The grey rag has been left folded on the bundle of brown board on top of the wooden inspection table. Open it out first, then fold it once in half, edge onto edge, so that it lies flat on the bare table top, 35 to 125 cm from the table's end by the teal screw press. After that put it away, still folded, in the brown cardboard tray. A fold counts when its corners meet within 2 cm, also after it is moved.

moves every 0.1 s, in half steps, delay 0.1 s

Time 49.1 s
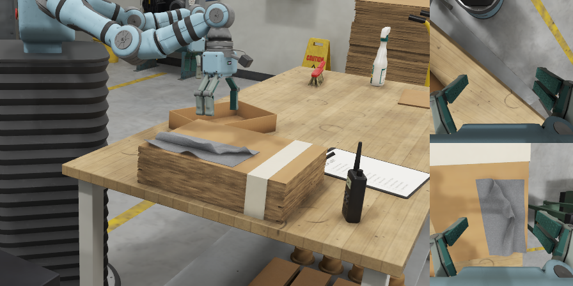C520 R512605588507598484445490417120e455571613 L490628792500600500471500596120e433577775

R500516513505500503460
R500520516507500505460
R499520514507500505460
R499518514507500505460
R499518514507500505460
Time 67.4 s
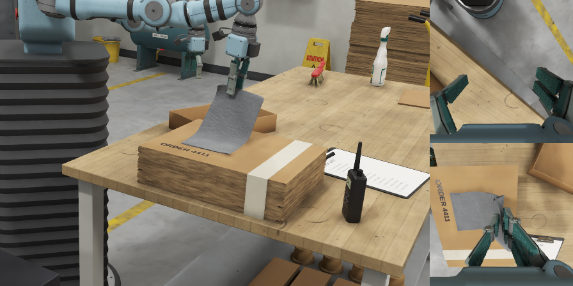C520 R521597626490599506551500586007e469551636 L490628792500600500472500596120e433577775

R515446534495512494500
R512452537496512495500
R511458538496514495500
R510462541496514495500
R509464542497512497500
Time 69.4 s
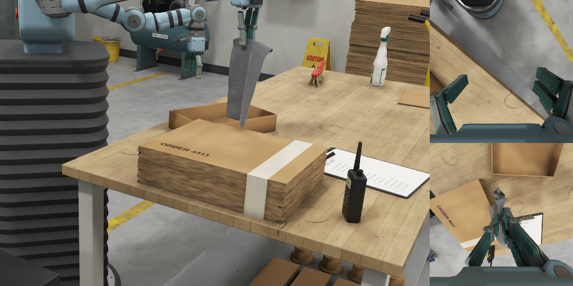C520 R528570656505600497575499566007e469534656 L490628792500600500471500596120e433577775

hold
hold
hold
hold
hold
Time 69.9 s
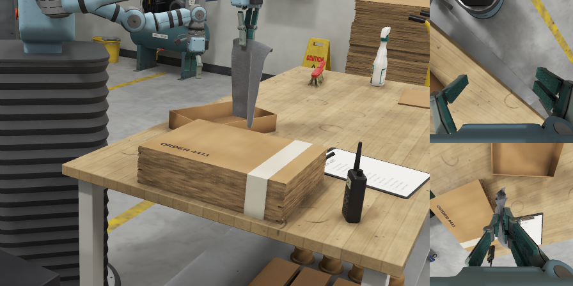C520 R528570656504600497575499566007e469534656 L490628792500600500471500596120e433577775

hold
hold
hold
R501500502
R506500513495502497500
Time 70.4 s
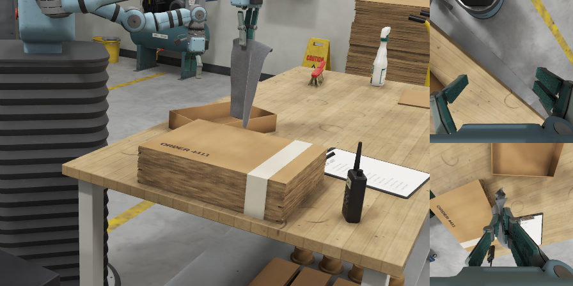C520 R528570656504600497575499566007e469534656 L490628792500600500471500596120e433577775

R513500528491502492500
R518500534491502489500
R516502531492504491500
R511502519496502493500
hold
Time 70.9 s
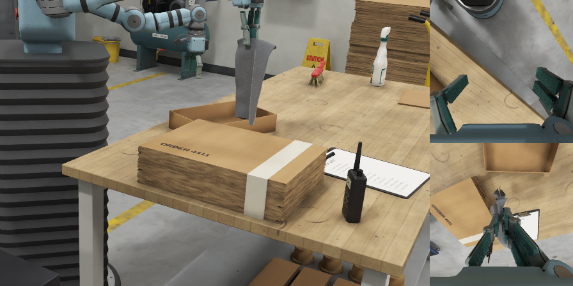C520 R532571663511599490577498564007e469533662 L490628792500600500471500596120e433577775

hold
hold
R497498500
hold
R498500501
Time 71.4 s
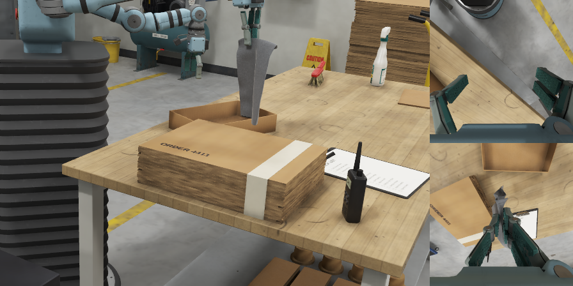C520 R532571663512599490576497565007e469535663 L490628792500600500471500596120e433577775

R500508500e498502501 L500508500e500508500
R500522500e498516501 L500522500e500524500
R499538498e500538500 L499538498e500540500
R500548500e503558500 L500548500e500546500
R498550501e503562500 L500550500e500544500
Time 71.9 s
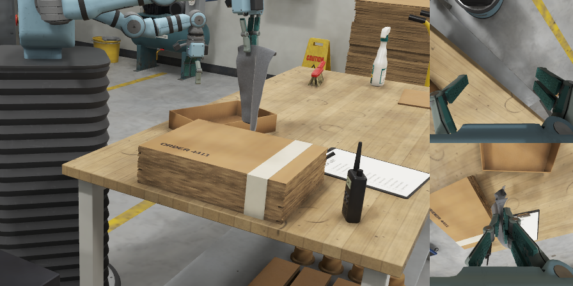C520 R532577663512599490576497565007e469540663 L490634792500600500471500596120e433582775

R498546501e501552502 L500546500e500542500
R497540500e500540500 L500538500e500540500
R497530500e497524500 L500530500e500538500
R499518498e494506499 L500518500e501528502
hold
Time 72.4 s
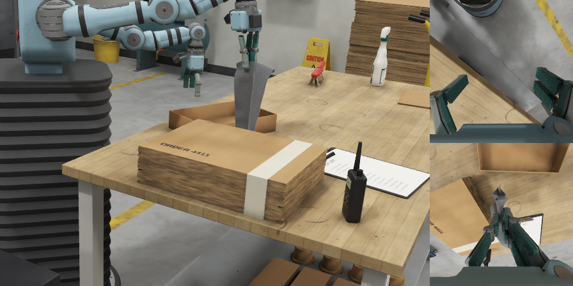C520 R532588663512599490576497565007e469553663 L490645792500600500471500596120e433593775

hold
hold
hold
hold
hold
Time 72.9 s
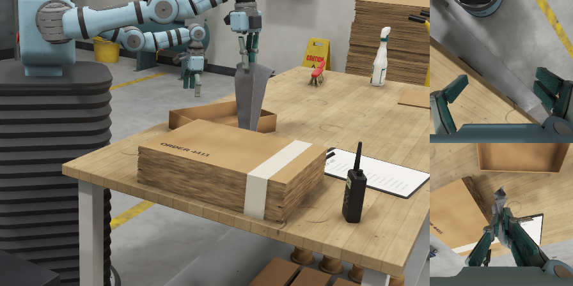C520 R532588663512599490576497565007e469552663 L490645792500600500471500596120e433595775

hold
hold
hold
hold
hold
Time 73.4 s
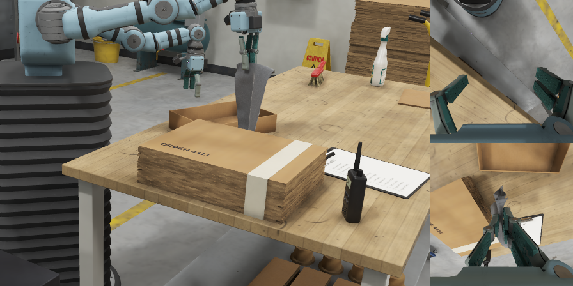C520 R532588663512599490576497565007e469552663 L490645792500600500471500596120e433595775

hold
hold
R487502500485502507500
R474506500471502511500e494504531
R470508501465500511500e501524538
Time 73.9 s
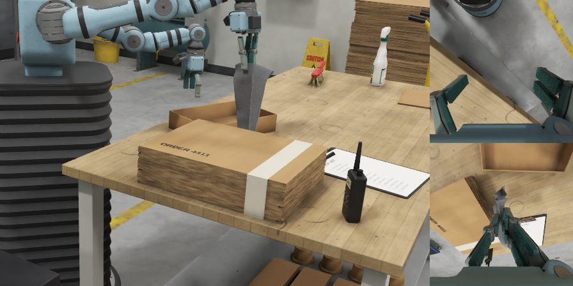C520 R530589663509598483577504564007e468551664 L490645791500600500471500596120e433595775

R470510501463500512500
R469512500465502514500
R472508500465502511500 L500498500
R477514504468502508500
R485520507473500505500
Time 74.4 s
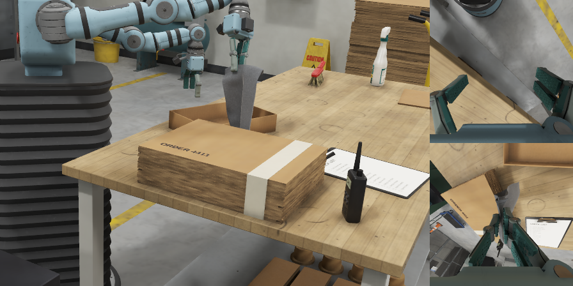C520 R523591663500588453575531558007e467554673 L490645792500600500471500596120e433595775

R503524516492498499500e496528517
R521526522514496491500e504530499 Le500500500
R531526521527496488500
R532530517532496489500 L499502498
R537524519537498488500
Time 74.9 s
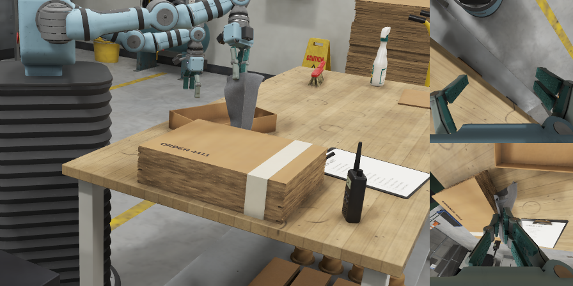C520 R526598667505589454575527560007e467559676 L490646792500600500471500596120e433595775

R536528522537498488500
R538532523535498486500
R540536524535500486500
R543540524534500485500
R543540524533500483500
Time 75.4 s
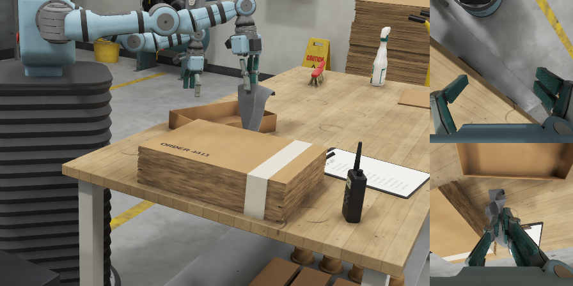C520 R536607674515598487576497565007e469562670 L490645792500600500471500596120e433595775

R546542524529500481500
R545540525526502481500
R542540525523502481500
R540538524522500479500
R540538524519500479500
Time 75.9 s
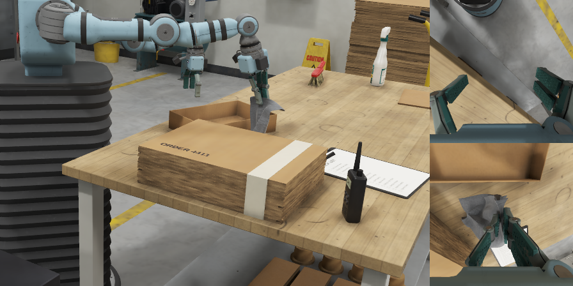C520 R546619680530595509574471561007e470568666 L490645792500600500471500596120e433595775

R540540524519500479500
R538540523518500478500
R538540523515500474500
R538540523512500474500
R538540523511500473500
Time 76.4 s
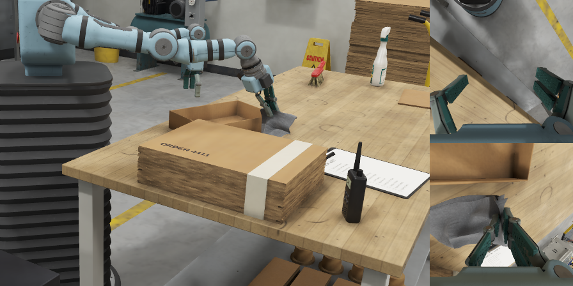C520 R555629686545587521567452556007e469579665 L490645792500600500471500596120e433595775

R533536522510502471500
R528532518510502474500
R517518512507500481500
R508504504504500492500
hold
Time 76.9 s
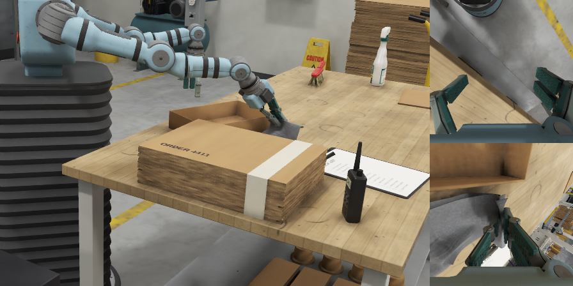C520 R562638691562574527555435551007e467587666 L490645792500600500471500596120e433595775

hold
hold
R500500500
R497494497498500501500
R488478489495500512500
R478464482491500520500
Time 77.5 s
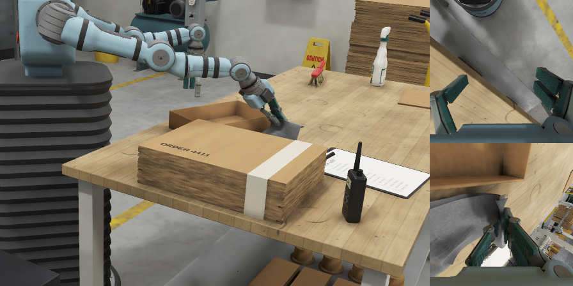C520 R562637691562574527556434551007e467587665 L490645792500600500471500596120e433595775

R471454477489500525500
R468450477488500526500
R467448476486500524500
R464448475484502521500
R464448475483502520500
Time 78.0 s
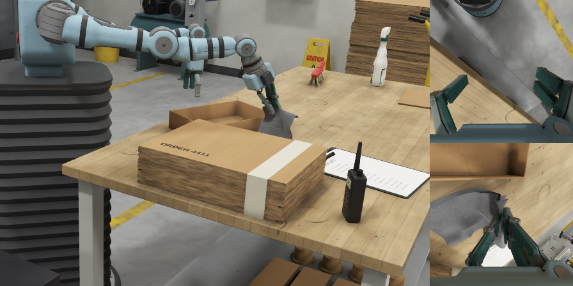C520 R555625685545587518567453557007e470577665 L490645792500600500471500596120e433595775

R464450475483500520500
R464452475481500518500
R464452475480500517500
R464452473482500515500
R464454473482498515500
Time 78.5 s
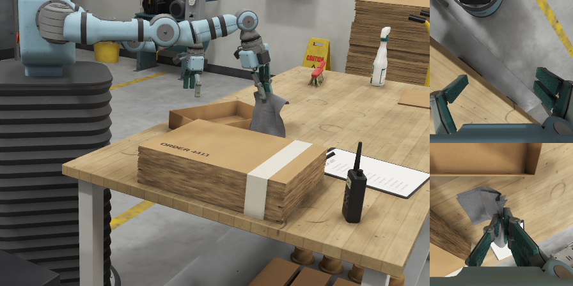C520 R548613679533594505573471562007e470568667 L490645792500600500471500596120e433595775

R466456471483498514500
R466454471486498514500
R466456471489500515500
R464458473492500515500
R467462473494498515500
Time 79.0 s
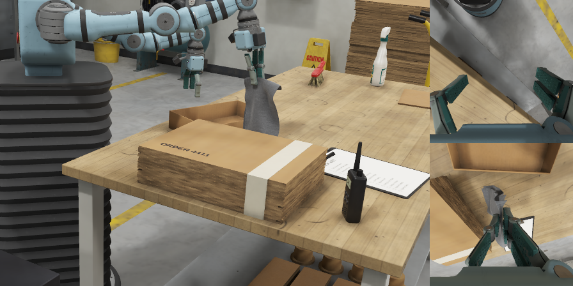C520 R539600671521597491575490566007e470560666 L490645792500600500471500596120e433595775

R470468476497498513500
R473474480499500511500
R476480481502500512500
R478482482503500510500
R478480482505500509500
